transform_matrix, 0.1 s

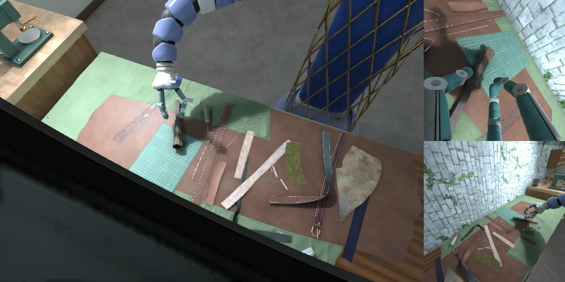R 647 -602 78, 72 28 -63, 47 -87 16, 28, tips 0 -52 147, 7 3 148, -7 3 148. Camera 974 -238 775, -38 -22 -90, -41 91 -5
matrix: 0.506 0.474 0.721 0.647 0.412 -0.867 0.280 -0.602 0.758 0.155 -0.634 0.078; gripper: 0.028; thumb: 0.000 -0.052 0.147; index: 0.007 0.003 0.148; middle: -0.007 0.003 0.148

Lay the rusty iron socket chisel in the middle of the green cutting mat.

matrix: 0.510 0.474 0.718 0.659 0.418 -0.866 0.275 -0.589 0.752 0.160 -0.640 0.049; gripper: 0.011; thumb: 0.000 -0.046 0.147; index: 0.004 0.002 0.147; middle: -0.003 0.002 0.147
